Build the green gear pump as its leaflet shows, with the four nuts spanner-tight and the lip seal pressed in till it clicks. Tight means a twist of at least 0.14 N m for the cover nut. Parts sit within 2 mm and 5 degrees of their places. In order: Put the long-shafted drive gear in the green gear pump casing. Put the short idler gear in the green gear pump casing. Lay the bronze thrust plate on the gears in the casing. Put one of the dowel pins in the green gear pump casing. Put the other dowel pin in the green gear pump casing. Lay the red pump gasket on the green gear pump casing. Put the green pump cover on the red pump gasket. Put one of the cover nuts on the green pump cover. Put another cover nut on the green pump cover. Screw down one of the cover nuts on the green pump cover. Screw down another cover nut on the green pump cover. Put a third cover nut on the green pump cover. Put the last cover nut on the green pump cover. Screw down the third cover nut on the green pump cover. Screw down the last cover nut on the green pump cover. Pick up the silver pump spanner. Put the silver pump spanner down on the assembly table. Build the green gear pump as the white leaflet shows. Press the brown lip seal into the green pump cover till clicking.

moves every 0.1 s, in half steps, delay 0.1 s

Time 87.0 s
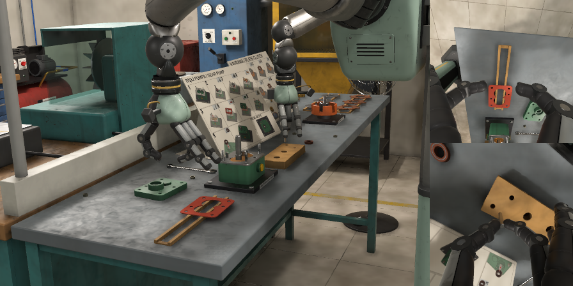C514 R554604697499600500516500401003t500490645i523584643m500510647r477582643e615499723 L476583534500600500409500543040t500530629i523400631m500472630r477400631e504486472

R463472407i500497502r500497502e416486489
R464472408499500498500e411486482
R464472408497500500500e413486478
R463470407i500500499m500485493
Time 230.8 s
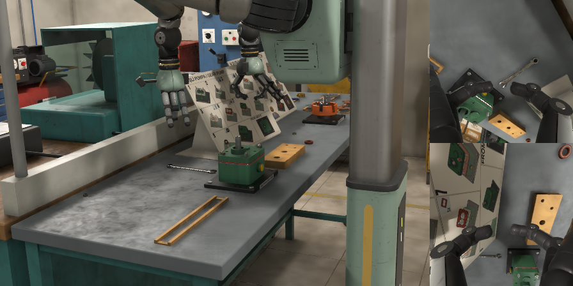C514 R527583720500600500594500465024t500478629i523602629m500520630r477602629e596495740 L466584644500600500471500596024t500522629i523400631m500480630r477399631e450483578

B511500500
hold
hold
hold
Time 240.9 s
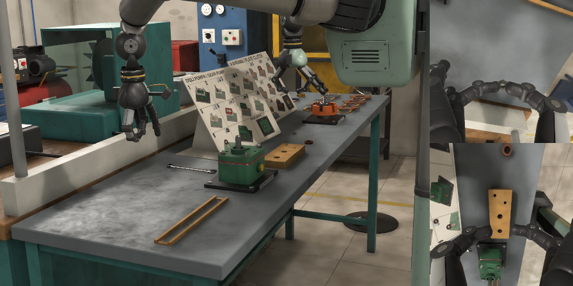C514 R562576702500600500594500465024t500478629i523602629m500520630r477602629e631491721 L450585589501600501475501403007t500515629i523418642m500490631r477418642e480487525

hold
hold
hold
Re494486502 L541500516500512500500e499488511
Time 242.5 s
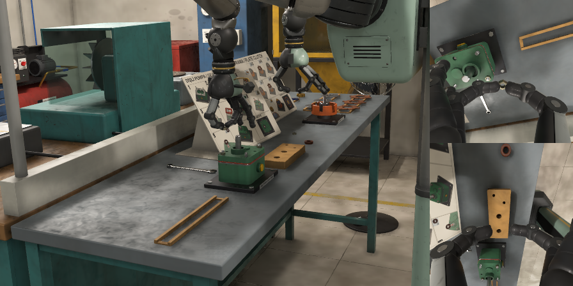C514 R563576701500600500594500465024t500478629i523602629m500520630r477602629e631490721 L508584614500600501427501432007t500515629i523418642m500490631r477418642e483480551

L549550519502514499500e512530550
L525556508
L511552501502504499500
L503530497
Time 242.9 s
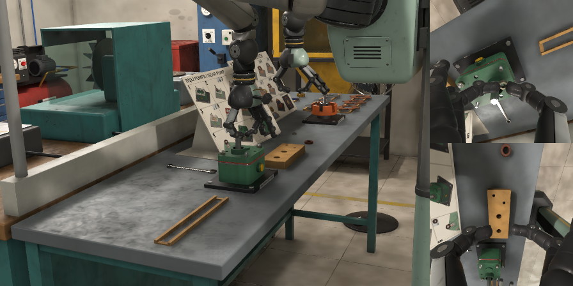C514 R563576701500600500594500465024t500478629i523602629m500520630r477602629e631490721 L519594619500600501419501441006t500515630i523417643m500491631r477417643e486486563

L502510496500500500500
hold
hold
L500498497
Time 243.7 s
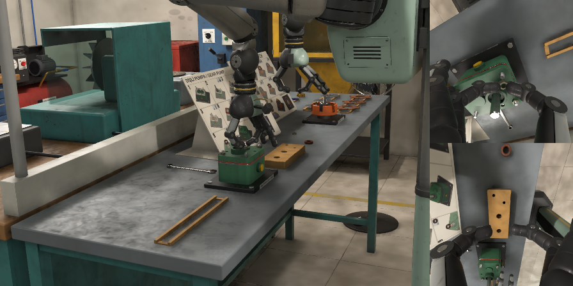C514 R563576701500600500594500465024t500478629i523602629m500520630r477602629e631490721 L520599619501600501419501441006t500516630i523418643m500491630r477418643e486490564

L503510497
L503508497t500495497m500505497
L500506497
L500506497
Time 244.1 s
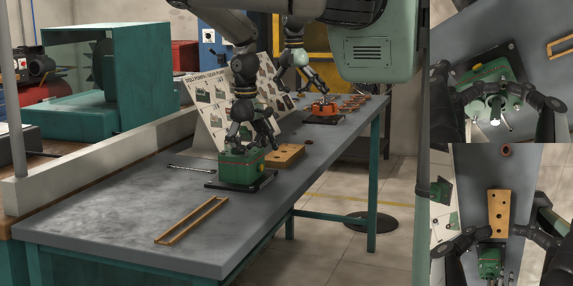C514 R563576701500600500594500465024t500478629i523602629m500520630r477602629e631490721 L520601619501600501419501441006t500516630i523418643m500491630r477418643e486492565

L500498497
hold
hold
hold
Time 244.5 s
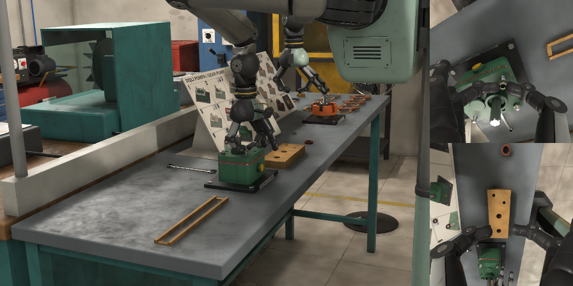C514 R563576701500600500594500465024t500478629i523602629m500520630r477602629e631490721 L520601619501600501419501441007t500515630i523418643m500490630r477418643e486492565

hold
hold
hold
L503500497
hold
L502502496
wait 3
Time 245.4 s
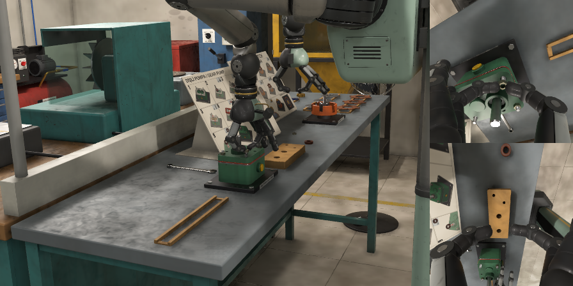C514 R563576701500600500594500465024t500478629i523602629m500520630r477602629e631490721 L520602619501600501419501441007t500515629i523418643m500490630r477418643e486492565

L502502496
hold
hold
L503500497
hold
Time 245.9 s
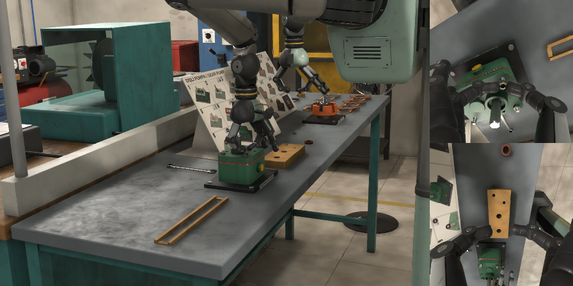C514 R563576701500600500594500465024t500478629i523602629m500520630r477602629e631490721 L520602619501600501419501441007t500515630i523418643m500490630r477418643e486492565

L503500497
hold
L503502500
hold
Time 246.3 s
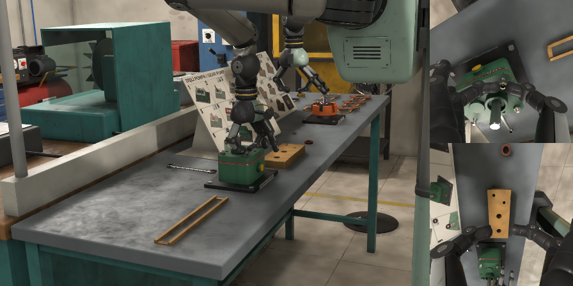C514 R563576701500600500594500465024t500478629i523602629m500520630r477602629e631490721 L520602618501600501419501441007t500515630i523418643m500491630r477418643e486493565

hold
hold
L502500499
L501500502
L501502502
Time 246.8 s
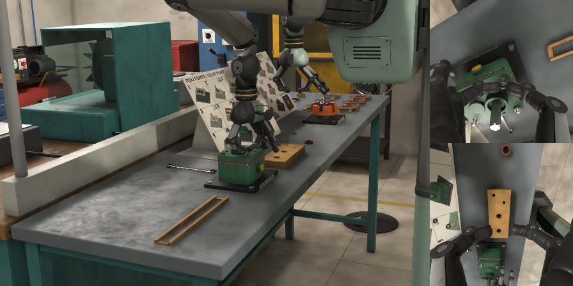C514 R563576701500600500594500465024t500478629i523602629m500520630r477602629e631490721 L520602619501600500419501441007t500515630i523418643m500491630r477418643e486493565

hold
L500502503
hold
L500500500
Lt500495497m500505498
hold
L500500497
hold
L503502497
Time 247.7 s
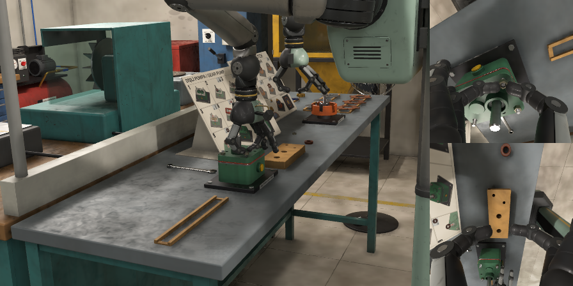C514 R563576701500600500594500465024t500478629i523602629m500520630r477602629e631490721 L520603619501600501419501441007t500515630i523418643m500491630r477418643e486493565

hold
L504500499
hold
L506500501
L504502502
hold
L503500503
hold
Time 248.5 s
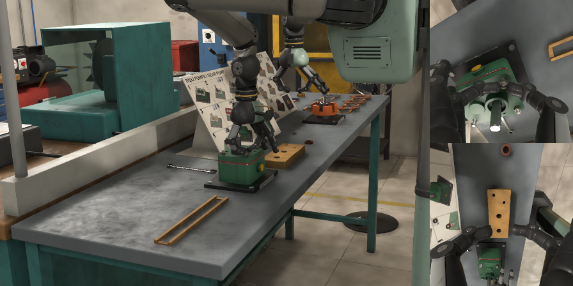C514 R563576701500600500594500465024t500478629i523602629m500520630r477602629e631490721 L520603619501600500419501441007t500516630i523418643m500491630r477418643e486493565

hold
R507520533500502500500
R514544568500504500500
R519552583500506500500
R520552584500506500500
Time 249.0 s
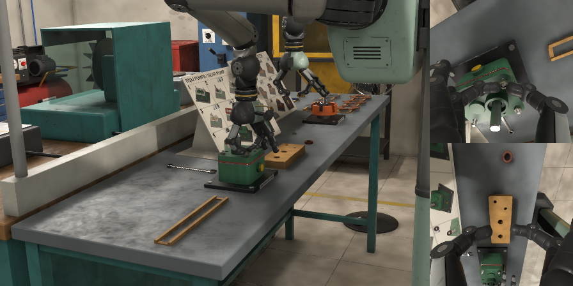C514 R564580708500600500593500464024t500478629i523602629m500520630r477602629e634493720 L520603619501600500419501441007t500516630i523418643m500491630r477418643e486493565

R517550581502506499500
R517550581503506500500
R516548583503506500500 Lm500503499
R517548581501506502500e488516504
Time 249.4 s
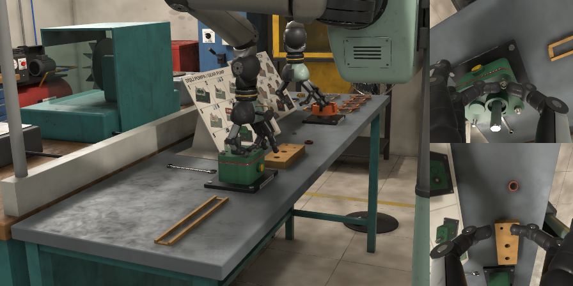C514 R567592727500600500592500460024t500478629i523602629m500520630r477602629e636497720 L520603619501600500419501441007t500516630i523418643m500492630r477418643e486493565

R519550583501506502500e483518504
R520550582502506499500e475514507
R516548583503506500500e464516506
R516546580501506502500e462520508
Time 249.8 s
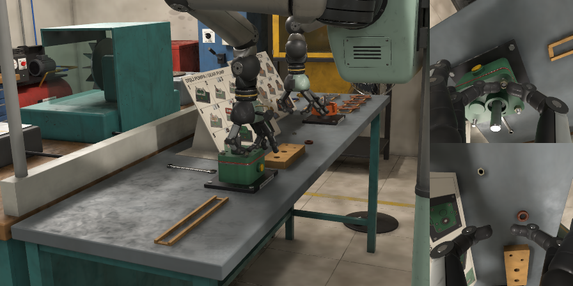C514 R571604746500600499590499456024t500478629i523602629m500520630r477602629e633500721 L520603619501600500419501441007t500516630i523418643m500492631r477418643e486493565

R517548581501506502500
R517546574503506500500
R511526545
R504506515
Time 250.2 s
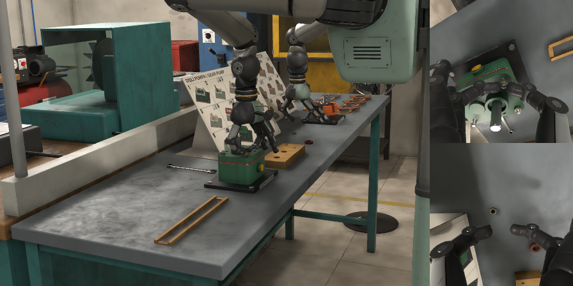C514 R573615763500600499588500452024t500478629i523602629m500520630r477602629e624504722 L520603619501600500419501441007t500516630i523418643m500492631r477418643e486493565

hold
hold
R488522494500522500500
R478546492500538500500
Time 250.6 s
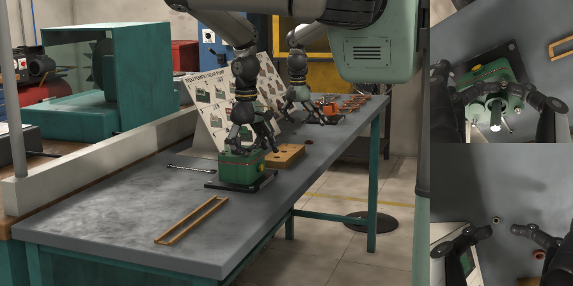C514 R574616765500600500588500452024t500478629i523602629m500520630r477602629e623505722 L520603619501600500419501441007t500516629i523418643m500492631r477418643e486493565

R484548493500528500500
R495534497
R500516497
hold
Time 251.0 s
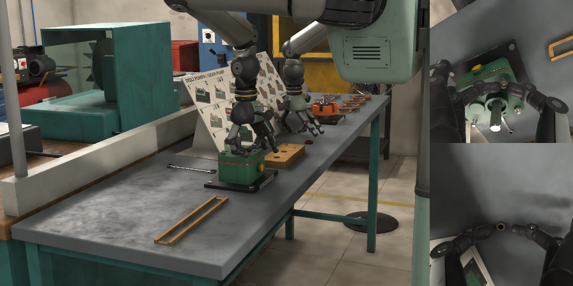C514 R571625764500600499577499436024t500478629i523602629m500520630r477602629e616509722 L520603619501600500419501441007t500516629i523418643m500492631r477418643e486493565

hold
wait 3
Rt500503500m500497500
R503496497502498499500t500505500m500495500
R504496499m500495500
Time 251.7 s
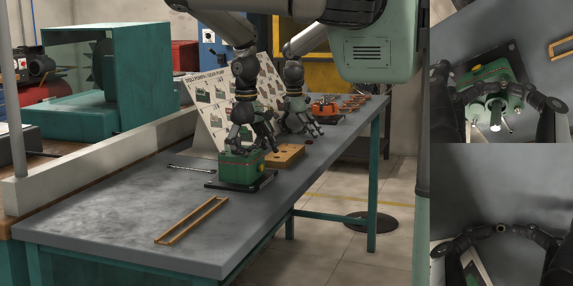C514 R570626764500600500577500436024t500478629i523602629m500520630r477602629e616510722 L520603619501600500419501441007t500516629i523418643m500492631r477418643e486493565

R503498497501498502500t500504500m500495500
R502498499t500503500m500495500
Rt500503500m500495500
Rt500504499m500495500
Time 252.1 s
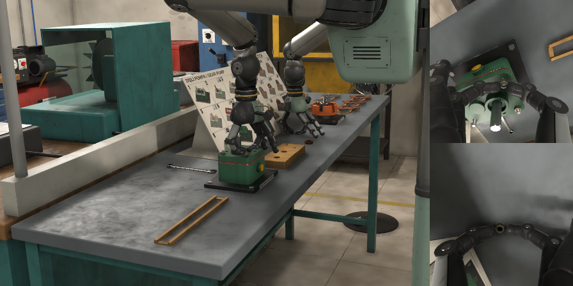C514 R571626764500600500578500437012t500483629i523602629m500513631r477602629e617509722 L520603619501600500419501441007t500516629i523418643m500492631r477418643e486493565

Rt500504499m500495500
Rt500500499m500499499
Rt500501498i500497503m500496497r500498502
Rt500502498i500494505m500495496r500494505
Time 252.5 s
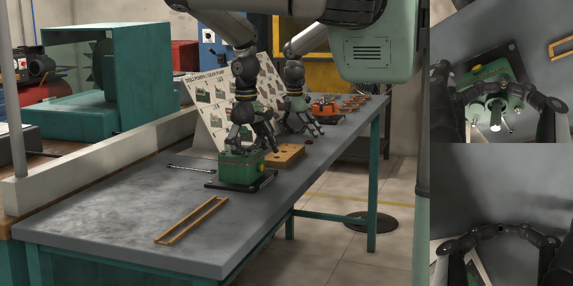C514 R571625764500600500578501437008t500485629i523602629m500511631r477602629e617509722 L520603619501600500419501441007t500516629i523418643m500492631r477418643e486493565

Rt500503499i500494505m500495498r500492506
Rt500503499i500494505r500493505
R500494497i500494505r500494505
R500488497i500493505r500493505
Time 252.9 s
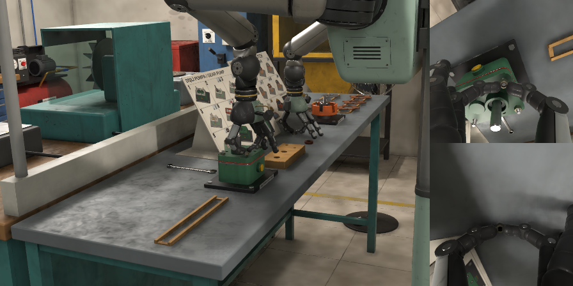C514 R571625764500600500578500437007t500485629i523596634m500510630r477596635e617509722 L520603619501600500419501441007t500516629i523418643m500492631r477418643e486493565

R500480497t500504498i500495503m500495497
R502472496
R491470474500492500500i500496502r500496502
R472474437499478498500i500495503r500496502
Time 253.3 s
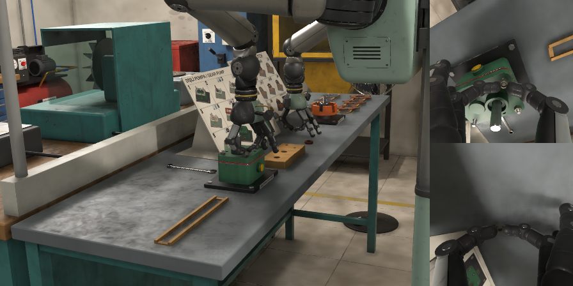C514 R571622764500600501578501437007t500485629i523590639m500510630r477589640e619508722 L520603619501600500419501441007t500516629i523418643m500492631r477418643e486493565

R457476409500468500500i500494503r500496502
R453478401500466500500r500496502
R452478400500464500500
R454480403499466498500e476488502
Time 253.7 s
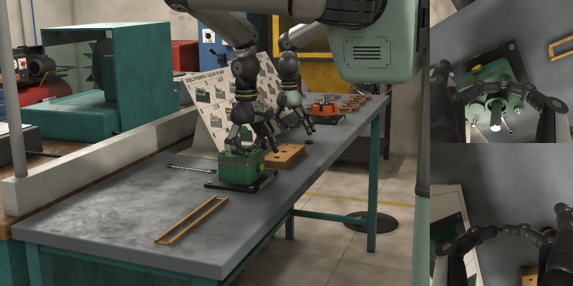C514 R563617747500600501589501455007t500485629i523583642m500510630r477584642e622505722 L520603619501600500419501441007t500516629i523418643m500492631r477418643e486493565

R453480404499466498500e469486500
R453478404498466501500e463488502
R454478403498466501500e462492500
R454478403500466500500
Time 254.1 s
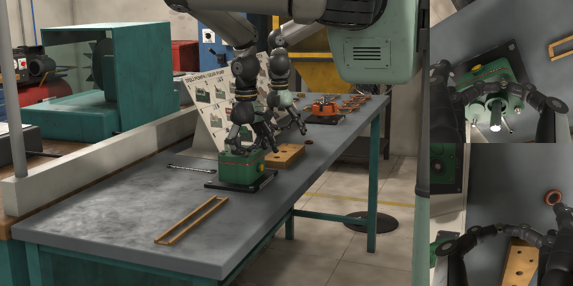C514 R552612727500600501598500480007t500485629i523583642m500510630r477583643e617503723 L520603619501600500419501441007t500516630i523418643m500492631r477418643e486493565

R454480403499466498500
R450478401500464500500
R453478401500464500500
R454478403498466501500
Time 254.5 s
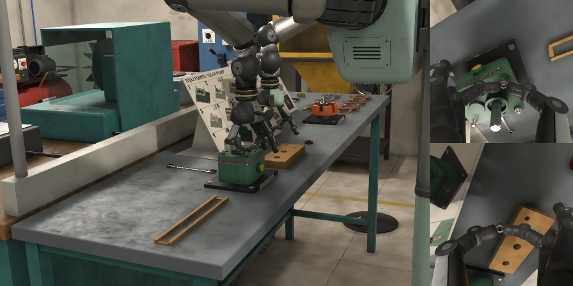C514 R542608705500600501600500506007t500485629i523583642m500510630r477583643e606501722 L520603619501600500419501441007t500516629i523418643m500492631r477418643e486493565

R453478401497466500500e421486482
R453478404499466498500
R452478403500466500500
R452478403500466500500
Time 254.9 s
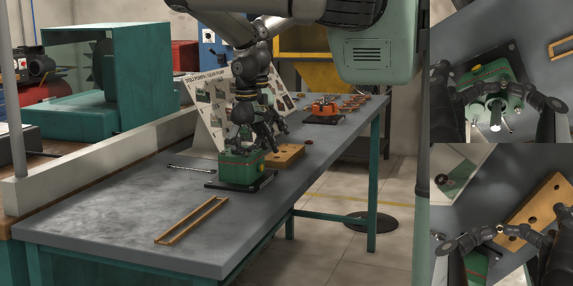C514 R532604684500600500595500532007t500485629i523583642m500510630r477583643e589499718 L520603619501600500419501441007t500516629i523418643m500492631r477418643e486494565

R454480403500466500500
R454480403498464501500
R453478401498464501500e415488443 Lm500504497
R454478403500466500500e418482440
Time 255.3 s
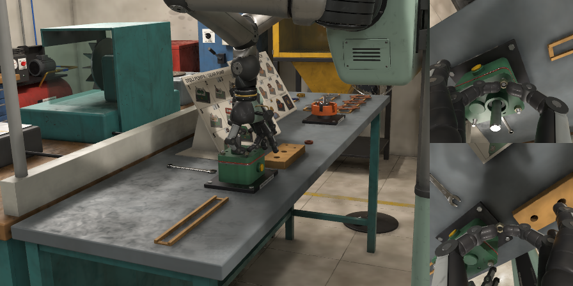C514 R521599663500600500583500556007t500485629i523583642m500510630r477583643e571497709 L520603619501600500419501441007t500516629i523418643m500492631r477418643e486494565

R464482424500474500500
R485492463500488500500
hold
R503498503498500501500
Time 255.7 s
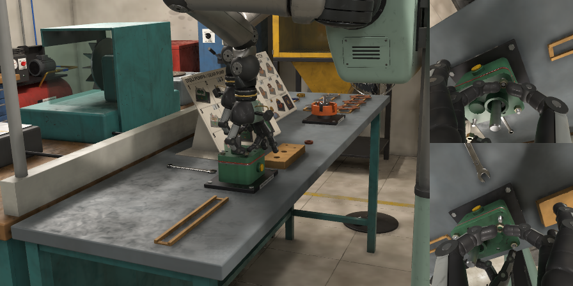C514 R514596648500600500571500570007t500485629i523583642m500510630r477583643e558495699 L520603619501600501419501441007t500516629i523418643m500491631r477418643e486493566

hold
hold
hold
hold
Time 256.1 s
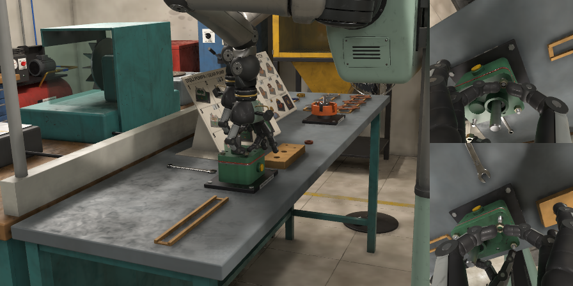C514 R514596648500600500571500570007t500485629i523583642m500510630r477583643e558495700 L520603619501600500419501441007t500516629i523418643m500491631r477418643e486493566

R504500502
hold
hold
R502498499
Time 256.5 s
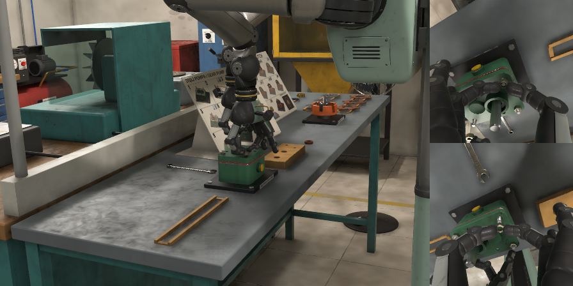C514 R514596648500600500571500570007t500485629i523583642m500510630r477583643e558495700 L520603619501600500419501441007t500516629i523418643m500491631r477418643e486493566

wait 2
R502502499
R502508499
R502510499
R503510497
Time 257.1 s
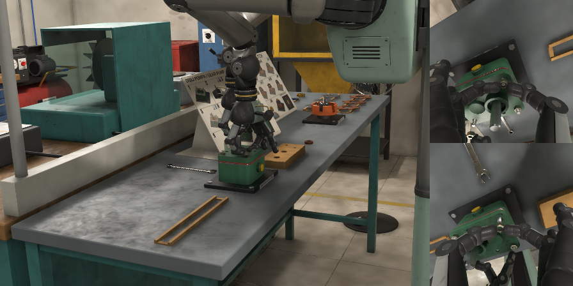C514 R514597648500600500571500570007t500485629i523583642m500510630r477583643e558495700 L520603619501600500419501441007t500516629i523418643m500491631r477418643e486493566

R503510497
R502510499
R503508500
R503506500
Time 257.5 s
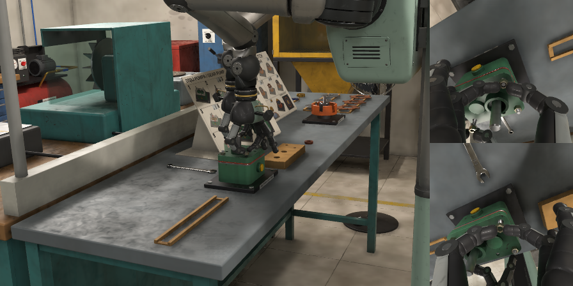C514 R514600648500600500571500570007t500485629i523583642m500510630r477583643e557497700 L520603619501600500419501441007t500516629i523418643m500491631r477418643e486493566

R503506500
R502506499t500503499i500499501m500494496
R502506499
R503504500
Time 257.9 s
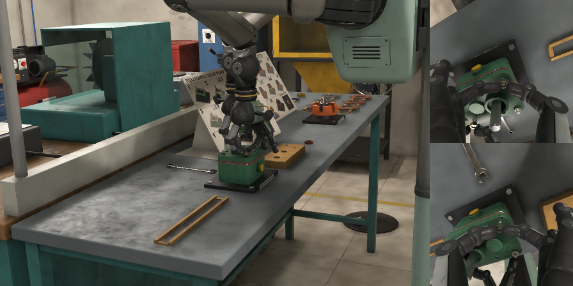C514 R514601648500600500571500570007t500485629i523583643m500510630r477583643e557498699 L520603619501600500419501441007t500516629i523418643m500491631r477418643e486493566

R502498499 L502498499
hold
hold
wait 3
R502498499502526499500 L502498499498536501500t500496498m500504498
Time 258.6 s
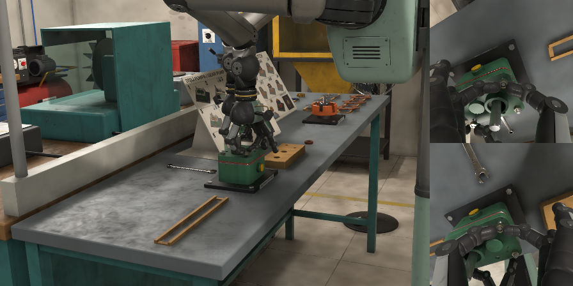C514 R514602648500600500571501570007t500485629i523582643m500510630r477583643e557498699 L520603619501600501419501441007t500515629i523418643m500491631r477418643e486493565

R503498497502550499500t500504498i500499500r500499501 L500500497497574503500t500498499m500502499
R503498497500558500500i500498501m500493496r500497501 L500500497498586501500t500499500m500501500
R503500497500560500500i500498501 L500498497498588501500t500500501m500501500e508474509
R500500497500560500500r500498501e496496495 L500500497500586500500t500500501
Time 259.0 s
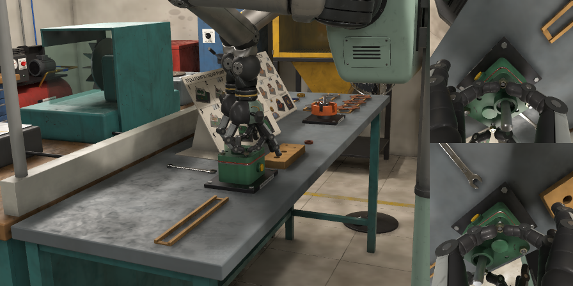C514 R514602648500600500589500546007t500485629i523581644m500510630r477581644e557500699 L520603619500600500402500481007t500515629i523418643m500491631r477418643e487491567

R500498497500556500500e494488492 L499500496500582500500t500500499
R500498497500534500500 L501500494500550500500t500500499
L500500497500518500500
hold
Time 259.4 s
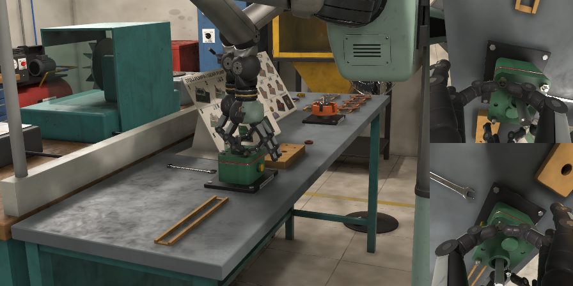C514 R515601648501600500599499510007t500485629i523580644m500510630r477580644e557499699 L520603618500600500406500535008t500516629i523418643m500489632r477418643e489486569

Lt500499500m500503499
Rt500502499m500495498 L499500498500496500500t500502500m500500499
R500502497501488502500t500501499m500498499 L499502498500488500500t500505500m500497499
R499502498500470500500t500499500m500501500 L500504500501472502500
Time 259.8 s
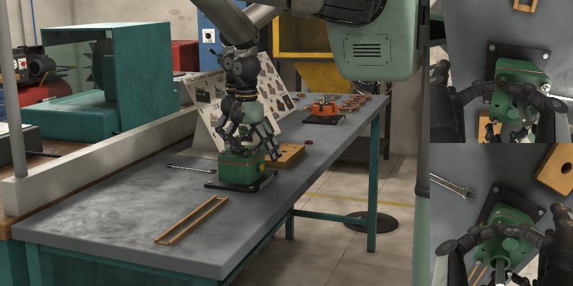C514 R515601648501600500600499510007t500485629i523580644m500510630r477580644e557499699 L520603618500600500406500535009t500516629i523418643m500489631r477418643e489486569

R499502498502434499500 L502504499501434502500t500502500m500497499
R500500500502408499500t500498500m500501500 L502502499500408500500t500499500i500497499m500497500r500497499
R502500499500436500500t500498500m500501500 L502498499502436499500t500498500i500489493r500489493
R503500497500476500500t500496500m500503500 Li500486490r500486490
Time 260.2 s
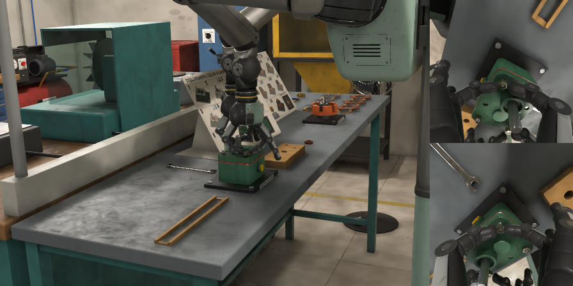C514 R514602648500600501585499552009t500484629i523580644m500511630r477580644e556497698 L520604619500600500400500492016t500520629i523417643m500486630r477417643e487490568

Rt500497500m500503500 Li500487491r500487491
Rt500499500i500503499m500503500r500503499 Lt500499500i500490492r500490492
R502498499500492500500t500504500i500523485m500499501r500523485 L502500499500492500500t500498499i500493494m500501500r500493494
R500498497500450500500t500502500m500500501 L502500499500450500500t500494499m500504500e499510498
